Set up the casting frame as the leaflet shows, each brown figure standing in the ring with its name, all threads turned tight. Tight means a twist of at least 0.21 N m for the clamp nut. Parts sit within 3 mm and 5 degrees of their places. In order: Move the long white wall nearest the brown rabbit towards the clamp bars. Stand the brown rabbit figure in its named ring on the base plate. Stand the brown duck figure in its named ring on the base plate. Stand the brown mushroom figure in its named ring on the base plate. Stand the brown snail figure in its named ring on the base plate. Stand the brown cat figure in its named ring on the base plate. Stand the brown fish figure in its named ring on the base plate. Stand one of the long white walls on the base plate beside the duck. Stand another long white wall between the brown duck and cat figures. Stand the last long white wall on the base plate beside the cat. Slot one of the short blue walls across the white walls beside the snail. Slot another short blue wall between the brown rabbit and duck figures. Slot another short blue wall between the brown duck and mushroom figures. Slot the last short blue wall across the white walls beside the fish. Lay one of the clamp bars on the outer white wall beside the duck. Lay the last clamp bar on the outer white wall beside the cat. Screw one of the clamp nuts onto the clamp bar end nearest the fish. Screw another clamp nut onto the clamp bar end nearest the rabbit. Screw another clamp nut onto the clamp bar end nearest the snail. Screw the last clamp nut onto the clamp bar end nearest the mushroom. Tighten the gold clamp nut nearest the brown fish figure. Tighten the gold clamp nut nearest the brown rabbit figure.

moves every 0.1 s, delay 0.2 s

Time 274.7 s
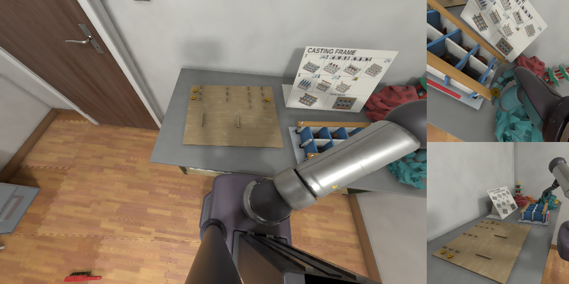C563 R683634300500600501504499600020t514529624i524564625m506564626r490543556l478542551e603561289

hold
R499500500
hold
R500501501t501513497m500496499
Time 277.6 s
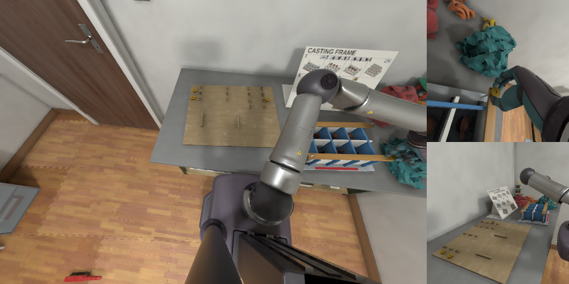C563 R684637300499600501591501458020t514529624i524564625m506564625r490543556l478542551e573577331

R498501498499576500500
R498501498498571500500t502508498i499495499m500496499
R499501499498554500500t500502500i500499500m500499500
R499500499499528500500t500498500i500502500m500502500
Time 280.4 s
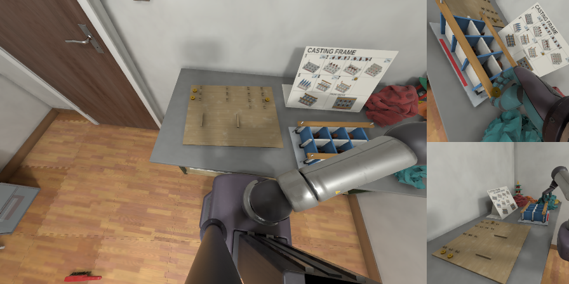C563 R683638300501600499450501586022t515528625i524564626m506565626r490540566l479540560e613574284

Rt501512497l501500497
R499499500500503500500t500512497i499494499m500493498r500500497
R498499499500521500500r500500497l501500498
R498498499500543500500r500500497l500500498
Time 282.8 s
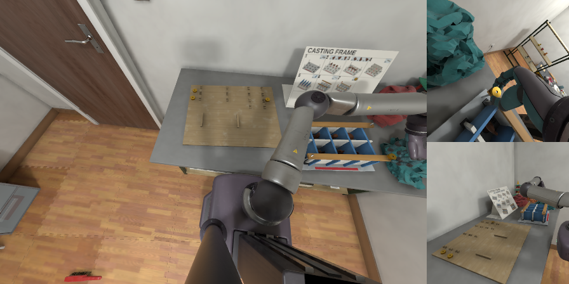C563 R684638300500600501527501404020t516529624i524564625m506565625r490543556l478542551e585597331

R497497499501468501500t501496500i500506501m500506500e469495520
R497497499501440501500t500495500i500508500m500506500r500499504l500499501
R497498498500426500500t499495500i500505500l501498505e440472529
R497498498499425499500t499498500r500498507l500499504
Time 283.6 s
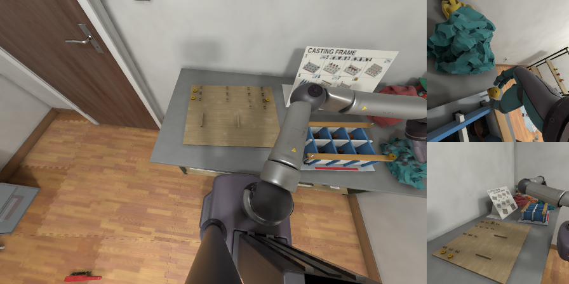C563 R683637299499600501574502433035t515522624i524572626m506572625r490541562l478540555e575587334

R500497500500438498500
R501496501500438498500r500500502l500500502e525438433
R501496500501435498500r500499501e534455432
R500496500501431498500l501500501e541474437
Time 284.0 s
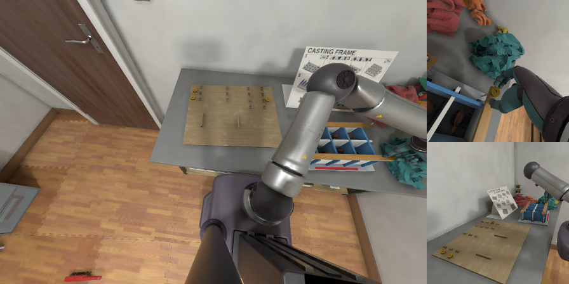C563 R683637299498600500600502496035t515522624i524572626m506572625r490541565l478540557e575563321

R500497499502426498500e548492442
R499497499503422498500l501499501
R499498498503420499500
R498498497503419499500t500501500i500497500m500499500e559536460
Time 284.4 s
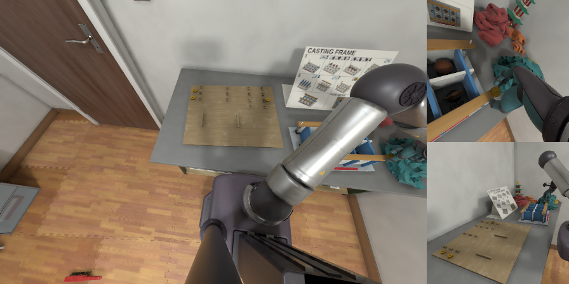C563 R683638300498600498578503563035t515522624i524572626m506572625r490540566l479540559e586553302

R499499497503419500500t500505500i500493500m500495500
R500500499502420501500
R500501500502434501500t500505500i500493500m500495500
R499501500502457501500t500504500m500495500
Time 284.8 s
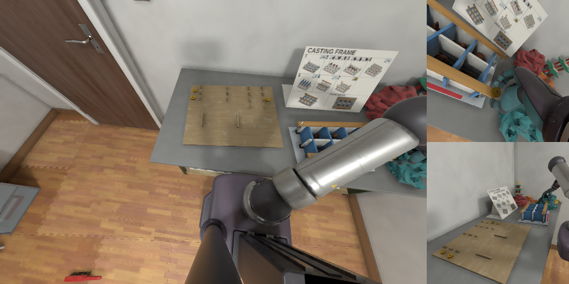C563 R683637300500600498502502600031t515524624i524569626m506570625r490540566l479539560e603561289

Rt500504500i500498499m500495500
Rt500504499i499496498m500499499
Rt500509497i499494498m500497498r500501498l500500498
Rt500512496i499493498m500495497r500500497
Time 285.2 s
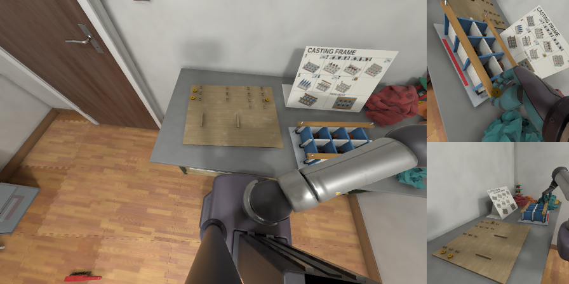C563 R683638300500600499448501585022t516528625i524564626m506565626r490540566l479539560e614575283

Rl501500497
R499498499500512500500i499493498m500494498r500500497l501501497e493490506
R498498499500535499500r500500497
R498498499500556499500t501511497r500500497l500500498
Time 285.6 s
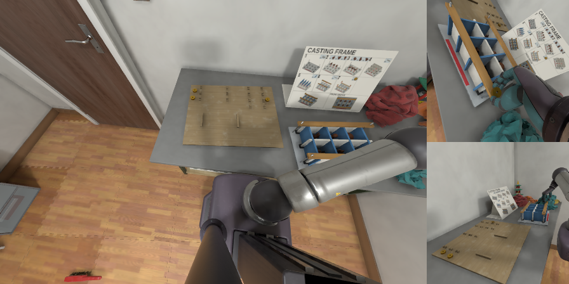C563 R683638300500600500446500584020t515529624i524563625m506565625r490540563l479539557e615575282

R498498498500570499500r500500497l500500498e453447524
R498498498500575500500
R498498497500577500500r500501497l500501498
R498497498500578499500e442467536
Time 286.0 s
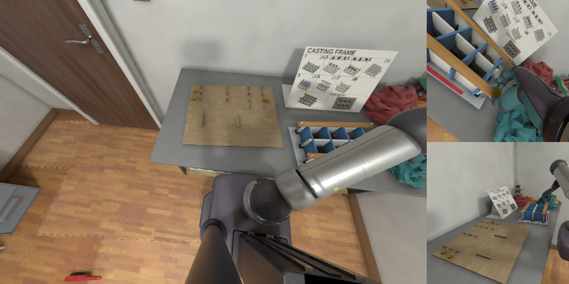C563 R683638300500600499501501600020t515529624i524563625m506565625r490540560l479539554e606564287

R499497498500578499500
R499496499500575499500r499501499l500501499e446494551
R500496499500570499500e452511558
R500496500499565498500e458534568
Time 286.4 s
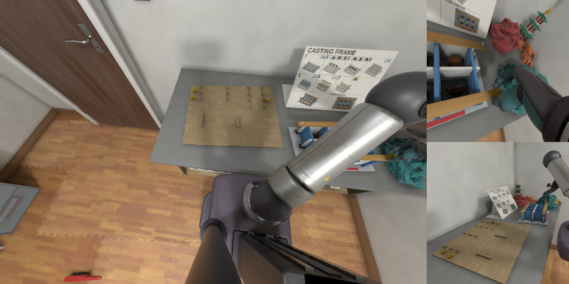C563 R683638300499600500575501566020t514530624i524563625m506565625r490541557l479540552e589552298

R500495500499562498500t502510497m500493497r500501499l500501499e464554572
R499495500499560498500e472570570
R499496500499560498500e482580560
R498498500499561499500e494582546
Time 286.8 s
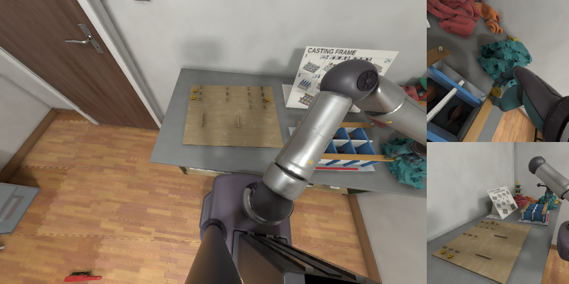C563 R683638300498600501600502500020t515530624i525564625m506566625r490542556l478542551e576559317

R498499499499565499500
R498499498499570499500
R498499497499575499500e540556496
R498499497499577500500m499494498r500501500
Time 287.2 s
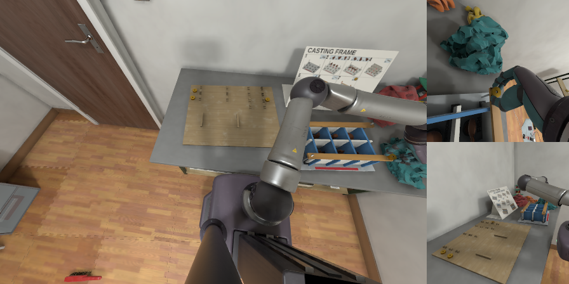C563 R683638300499600501579501438020t516530624i525564625m507565625r490542556l478542551e573584333

R498498498499566500500t500505499i499497499m500497499
R498498499499547500500t500501500i500501500m500501500r500499500
R498497499499512500500t500498500i500503500m501503500r500499500e511504493
R497496499500474501500t500496500i500505500m500505500
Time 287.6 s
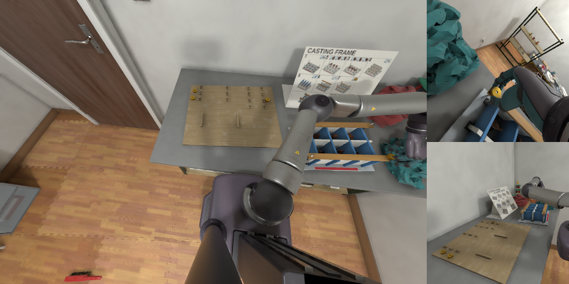C563 R684639300501600500513500401020t516529624i525563625m506565625r490543556l478542551e587598330

R497497498501445501500t500495500i500507500m500505500r500499502l500499502e452485526
R497498498501430500500t499495500r500499503
R497499498500427499500t499497500i499503500r500499507l501498506e451456513
R498499498499430498500l500499503
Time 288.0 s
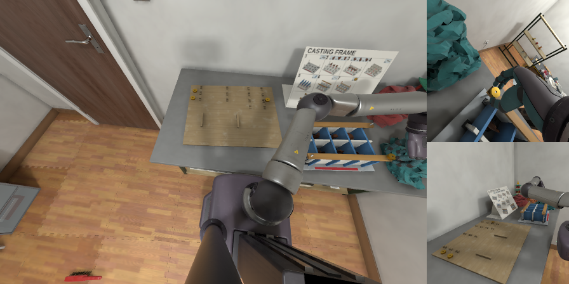C563 R683638300499600501537501407031t516524624i525570625m507570625r490541557l478541552e585597331

R498499499499433498500l501497504e478430482
R499498500499436498500r500500502l501499503
R499497501499437498500r500500502
R500497501500438498500r500500502e518426437
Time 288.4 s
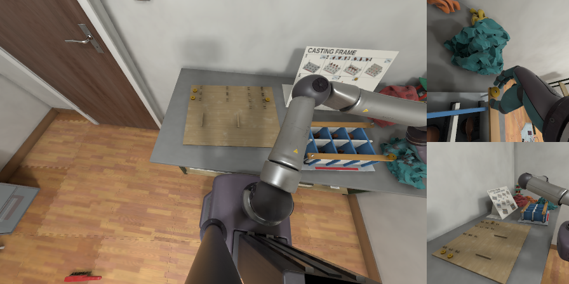C563 R683637300498600501591502458034t515522624i524572625m507571625r490540563l478539557e573581332

R501496501500438498500r500500502l500500501
R501496500501436498500l500500501
R500497499501430498500e543477437
R499497498502424498500
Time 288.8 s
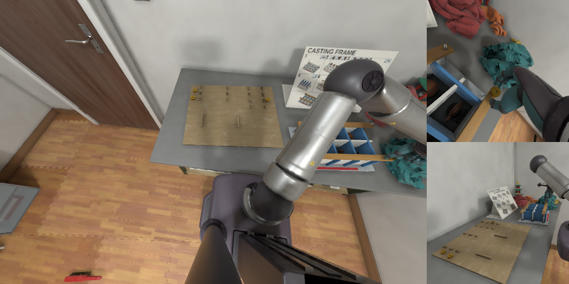C563 R683638300498600499597502524034t515522624i524572625m507571625r490540566l479539559e577558316

R499498498502420498500
R499498498503418499500e559527456
R499498497503418500500
R498499497502419501500t500504500i500495500m500496500
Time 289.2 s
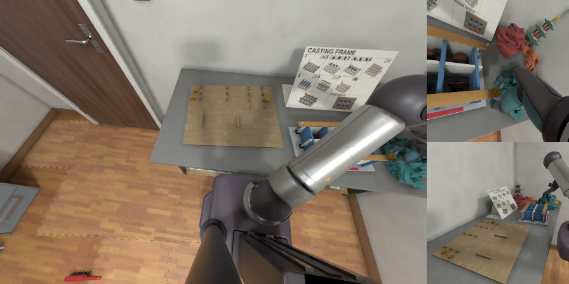C563 R683637300499600498550502586034t515522624i524572625m506571625r490540566l479539560e591553297

R499501499502422501500
R499502500502431501500t500504500i500495500e546561477
R499502500502453501500t500504500i500495500m500496500
R498501500501474501500i500495500m500496500
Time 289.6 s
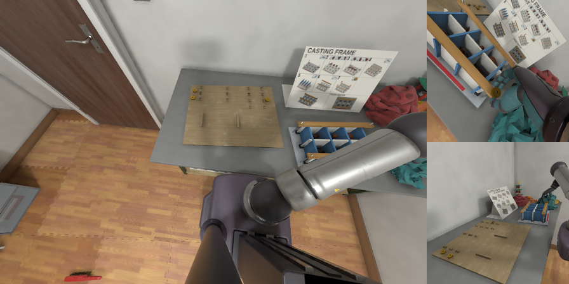C563 R683638300501600498466502594027t515525624i524567625m506568625r490540566l479539560e608567286

Rt500503500
Ri500498499m500501500
Rt501508498i499497499m500499499r500500498l500501498
Rt501512496i499495498m500497498r500500497l501500497
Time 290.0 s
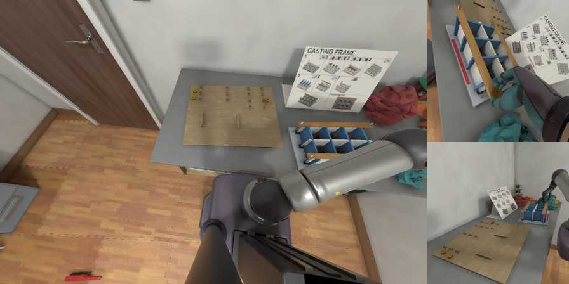C563 R683638300500600500439501579023t515527624i524564626m506565625r490540566l479539560e616578283

R499499499501506500500m500495498
R499499499501526500500t501512497i499493498m500495499r500500497l501500497
R498498499500547500500r500500497
R498498498500564499500l500500498e458446521
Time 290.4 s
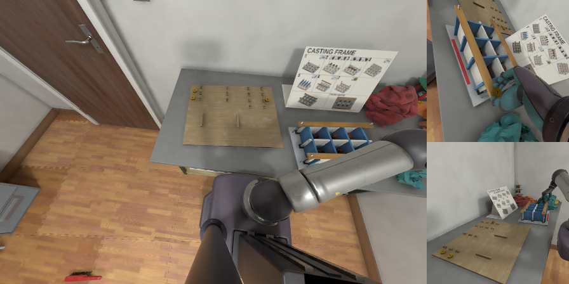C563 R683639300500600500441500581021t515528623i524564625m507565624r490540563l479539557e616578283

R498498498500573499500m499495498r500500497l500500498
R498498497500577499500
R498498498500579500500r500501497l500501498e442458533
R498498498500579500500
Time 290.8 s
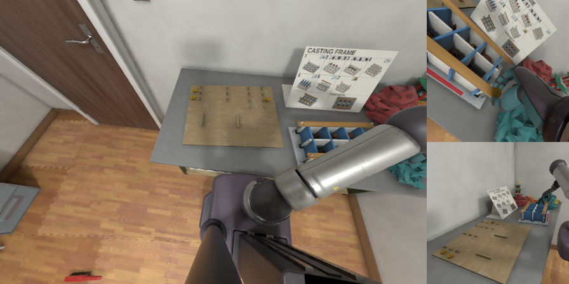C563 R683638300500600500504500600021t515528624i524564625m506564625r490540560l479539554e606564288

R499497498500579499500e442482546
R500496499500574499500r499501498l500501499
R500496499499569499500e453519563
R500496500499565498500e460539570
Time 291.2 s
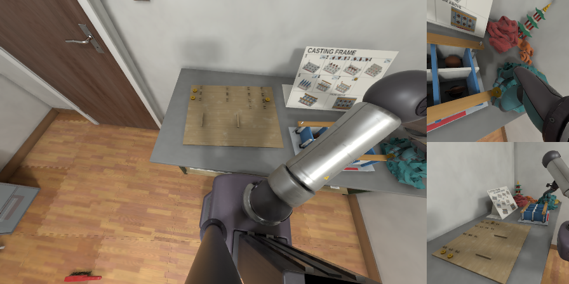C563 R683638300498600500578501562020t514529624i524564625m506565625r491541558l479540552e589552299

R500496501499562498500e465558573
R500496500499561498500m500494498r500502499l500501499e474573567
R500497497499562498500e485582556
R499498495498564499500t503508498
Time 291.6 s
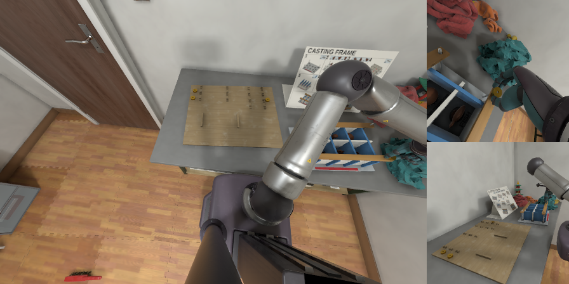C563 R683638300498600501600502497019t514531623i525563625m506567625r490542557l478541552e576561319

R498499494498568499500m500490497
R497500495498572500500t499508498e528568509
R496500495498576500500e545553492
R496500496498576501500t497507498i499496499m500494498e557537476
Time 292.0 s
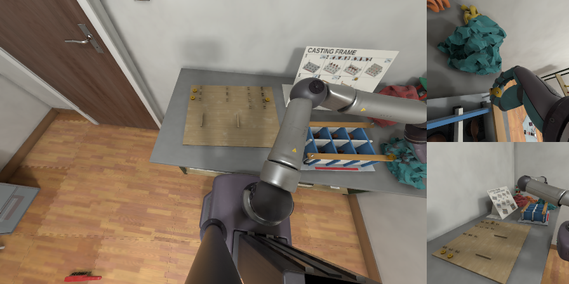C563 R684638300500600502575501434018t519531624i524563625m506566625r490543556l478542551e573585333

R496500497498562501500t499503499i500498499m500498499e554521471
R496499498498539502500t500499500i500501500m500501500
R496498498499501502500t500498500i500503500m500504500
R496498498500465502500t500497500i500505500m500506500e469492518
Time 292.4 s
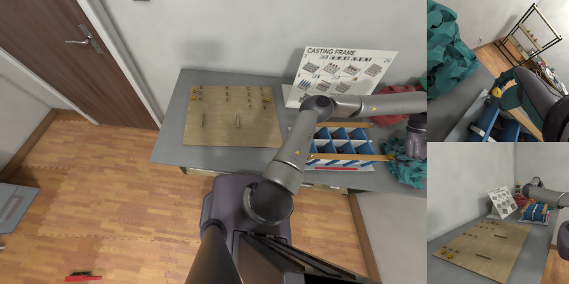C563 R684638300502600501510500401019t518529624i524562625m507565625r490543556l478542551e587599329

R496498498500440501500t498495500i500508500r500499502l500499501e449481527
R497499498499428501500t497495500r500498506l501498505e445468522
R497500498498427500500i500504500r500498504l500498504
R498500498498429499500t498498500r500499507l501498506e469437493
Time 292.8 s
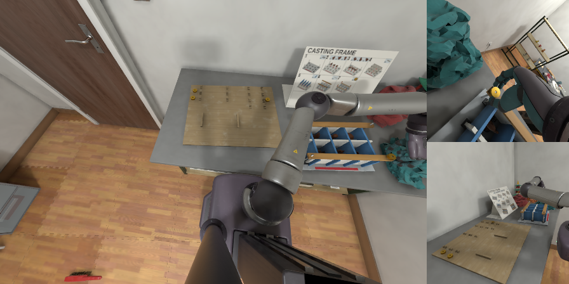C563 R684638300500600502542501409030t518525624i524569625m507571625r490543557l478541551e584597332

R498500499498433499500r500499505
R499499500499436499500r500499505l501499504
R500498500499438499500r500500502
R501497500500438499500r500500501l500500501e522422425
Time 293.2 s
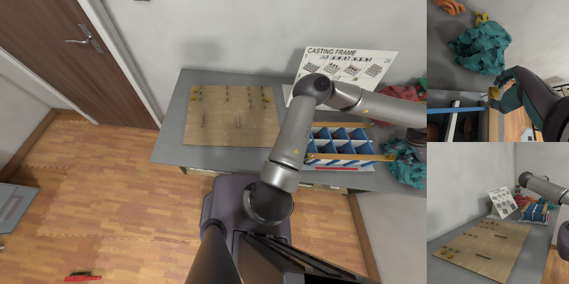C563 R683638299499600501593502463034t516522624i524572625m507572625r490540564l479539558e573579332

R501496501500437498500
R501495501501433498500
R500495500501427498500e545482434
R500496499502422498500e552502444
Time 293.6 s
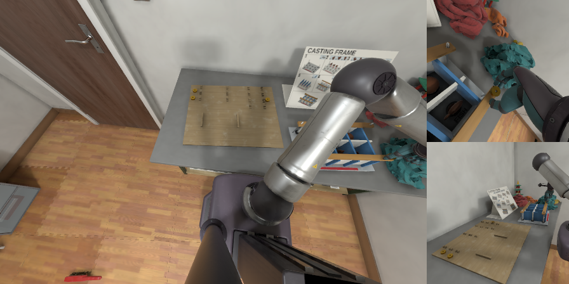C563 R683638299498600499596503528034t516522624i524572625m507572625r490540566l479539559e578555312

R499497498502419498500e557519453
R499498498503418499500
R498498496503418500500t499502500i500499500m500498500
R499499497502420500500t499504500i500491500m500495500e557554470
